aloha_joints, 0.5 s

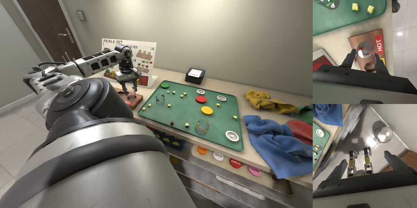R joints 133 40 -102 104 -55 98 -117, 372 -156 315, 0 0 -100, 0 -100 0, 110. L joints 109 121 -103 101 -99 95 -100, 187 603 77, 0 0 -100, -99 -17 0, 52. Torso joints 379. Base. Head 63 42. Camera 79 74 439, 34 66 -67, 89 -46 0
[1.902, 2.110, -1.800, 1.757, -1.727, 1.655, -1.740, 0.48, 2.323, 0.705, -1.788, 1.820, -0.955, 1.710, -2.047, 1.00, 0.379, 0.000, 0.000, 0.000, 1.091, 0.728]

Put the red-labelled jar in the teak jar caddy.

[1.893, 2.115, -1.837, 1.762, -1.733, 1.613, -1.733, 0.40, 2.323, 0.706, -1.788, 1.820, -0.955, 1.710, -2.047, 1.00, 0.379, 0.000, 0.000, 0.000, 1.089, 0.727]
